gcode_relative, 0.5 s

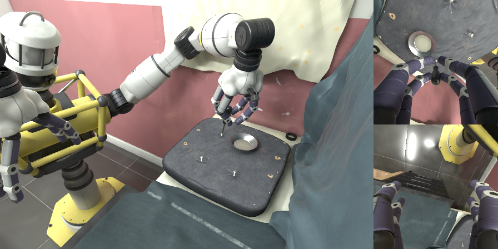R 478 -83 218, 0 0 -100, -58 81 0, 202, tips 29 -117 235, 29 116 235, -29 116 235, -29 -116 235. L 686 567 215, -19 11 -98, -45 -89 -1, 11, tips 29 19 235, 29 -18 235, -29 -22 235, -29 24 235. Camera 1106 -32 672, -62 53 -58, 65 76 0

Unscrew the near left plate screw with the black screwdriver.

T2 G91 G1 X-18.9 Y-14.4 Z2.5 A-12.4 B1.0 C-48.3 S11.8
